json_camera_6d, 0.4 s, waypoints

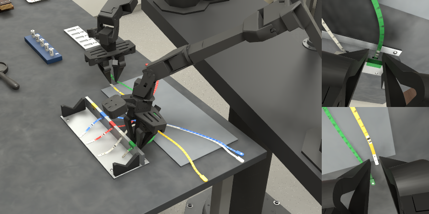R -147 -86 1519, 0 80 60, -85 31 -43, 16. L -62 92 1271, -21 86 46, 56 49 -66, 24. Camera 859, 1 -81 -59
{"right": {"position": [-0.147, -0.086, 1.519], "rotation": [0.530, 0.507, -0.680, -0.848, 0.314, -0.427], "gripper": 0.016}, "left": {"position": [-0.062, 0.092, 1.271], "rotation": [0.798, -0.119, 0.590, 0.564, 0.494, -0.662], "gripper": 0.024}}

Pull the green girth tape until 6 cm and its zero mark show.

{"right": {"position": [-0.147, -0.086, 1.519], "rotation": [0.530, 0.506, -0.680, -0.848, 0.313, -0.428], "gripper": 0.016}, "left": {"position": [-0.043, 0.088, 1.284], "rotation": [0.766, -0.146, 0.626, 0.609, 0.476, -0.634], "gripper": 0.000}}
